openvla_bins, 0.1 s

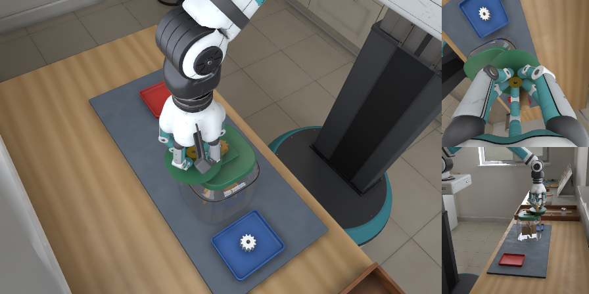R -50 9 634, -6 55 83, -73 -59 34, 22, tips 0 -19 147, 19 -5 147, 11 16 147, -12 15 147, -18 -7 147. Base. Camera 766, 6 -55 -83

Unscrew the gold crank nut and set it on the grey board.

128 128 128 129 118 113 8 128 129 128 127 128 127 128 128 128 129 127 128 129 129 128 128 128 128
